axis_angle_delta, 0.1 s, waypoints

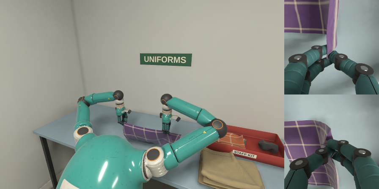R 409 -180 182, 14 0 -99, -99 0 -14, 0, tips 0 -4 146, 12 1 146, -12 5 147. L 403 163 165, 13 0 -99, -99 0 -13, 0, tips 0 3 145, 12 -6 147, -12 -3 148. Base. Camera -442 -457 735, 84 45 -32, 46 -89 -3

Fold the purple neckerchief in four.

right position: 1.5 -0.2 -0.3; rotation: -0.17 -0.98 -0.11 0.8; gripper: 0.0; thumb: 0.0 1.7 -0.9; index: 0.0 -1.3 -0.6; middle: 0.0 -1.4 -0.7
left position: 1.2 -0.2 -0.3; rotation: 0.04 -0.94 -0.34 0.8; thumb: 0.0 -1.3 -0.6; index: 0.0 1.3 -0.6; middle: 0.0 1.2 -0.6
base: 0.0 0.0 0.0
